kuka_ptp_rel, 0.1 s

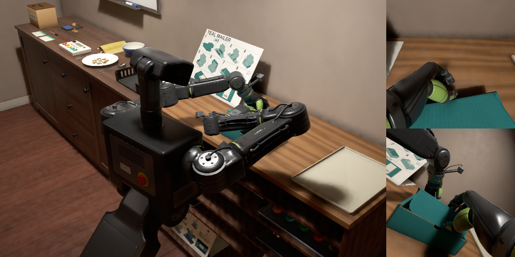R joints 106 18 -108 128 22 -106 114, 485 -26 104, 66 -4 -75, 74 -5 67, 34, tips 14 25 124, 21 74 126, 4 74 126, -13 73 122, -27 71 109. L joints 84 15 -73 62 77 -62 65, 641 -24 47, -17 -59 -79, -96 -7 26, 20, tips 15 -29 125, 21 -63 126, 4 -64 126, -13 -65 122, -27 -67 109. Torso joints 313. Base. Camera -675 -811 878, 64 59 -50, 68 -74 -1

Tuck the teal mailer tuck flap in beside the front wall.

R: PTP_REL {A1 0.15, A2 0.63, A3 1.56, A4 -0.66, A5 2.84, A6 1.46, A7 -1.46}
R: GRIP(18.1)
R: SET_thumb({thumb_x 0.1, thumb_y 4.2, thumb_z -0.5})
R: SET_index({index_x 0.0, index_y -1.9, index_z 0.1})
L: PTP_REL {A1 0.00, A2 -0.03, A3 0.01, A4 -0.08, A5 0.02, A6 0.00, A7 -0.05}
